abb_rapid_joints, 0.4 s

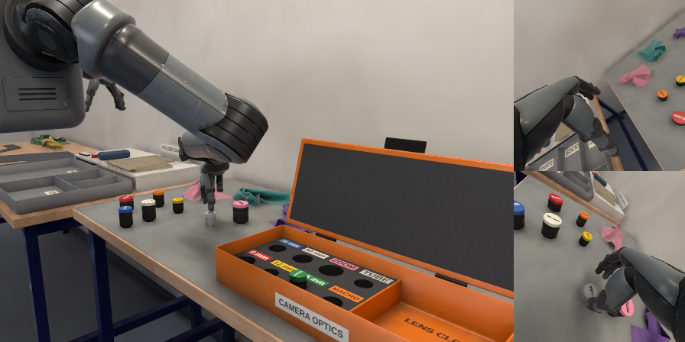R joints 39 43 -68 108 43 -46 14, 495 7 71, 0 0 -100, 50 86 0, 51, tips 16 13 124, 27 81 125, 6 81 124, -13 40 67. L joints -29 59 40 135 67 -78 15, 408 455 318, 1 1 -100, -100 1 -1, 96, tips 17 13 122, 29 -106 123, 6 -107 125, -18 -107 121. Torso joints 792. Camera -159 -885 397, 67 71 -21, 73 -68 0
T_ROB_R: MoveAbsJ [39.0,42.9,-68.4,108.0,42.9,-45.7,14.4], vmax, fine, tool0;
T_ROB_R: g_MoveTo 51.1;
T_ROB_R: Set_thumb [16.5,13.4,123.6];
T_ROB_R: Set_index [26.7,81.1,124.8];
T_ROB_R: Set_middle [5.6,80.8,124.3];
T_ROB_R: Set_ring [-13.1,40.3,66.7];
T_ROB_L: MoveAbsJ [-29.0,58.7,40.5,135.3,67.5,-78.3,14.8], vmax, fine, tool0;
T_ROB_L: g_MoveTo 96.0;
T_ROB_L: Set_thumb [16.9,12.6,122.0];
T_ROB_L: Set_index [29.1,-106.0,123.5];
T_ROB_L: Set_middle [5.6,-106.9,124.6];
T_ROB_L: Set_ring [-18.0,-107.0,121.0];
Set_torso [791.6];

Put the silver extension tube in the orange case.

T_ROB_R: MoveAbsJ [38.4,42.6,-68.6,107.3,42.3,-44.9,14.1], vmax, fine, tool0;
T_ROB_R: g_MoveTo 51.0;
T_ROB_R: Set_thumb [16.5,13.1,123.6];
T_ROB_R: Set_index [26.5,81.2,124.8];
T_ROB_R: Set_ring [-13.2,40.3,66.8];
T_ROB_L: MoveAbsJ [-29.0,58.7,40.5,135.4,67.5,-78.4,14.9], vmax, fine, tool0;
